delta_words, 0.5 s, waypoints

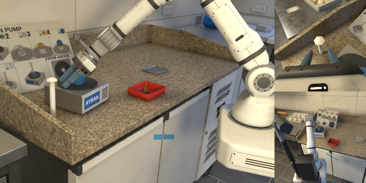R -236 393 1050, -67 68 -29, -39 0 92, 52. Camera 535, 3 36 93, 100 -7 0

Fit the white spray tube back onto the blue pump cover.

R left 40 down 40 near 17
